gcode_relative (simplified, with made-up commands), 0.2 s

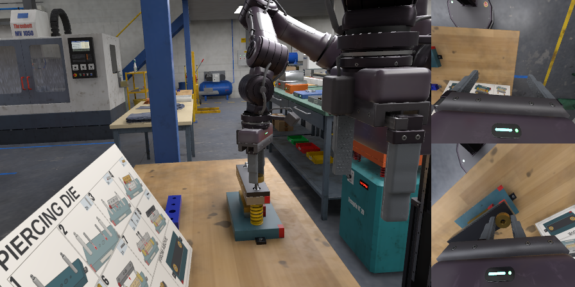R 381 -16 153, 0 0 -100, 50 87 0, 33. L 337 408 296, 0 -1 -100, 3 100 -1, 110. Base. Camera 508 730 431, -4 -97 -25, -100 5 -4

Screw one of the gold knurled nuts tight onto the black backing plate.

T1 G91 G1 X0.3 Y0.2 Z-3.5 A0.0 B0.0 C0.0 S0.0
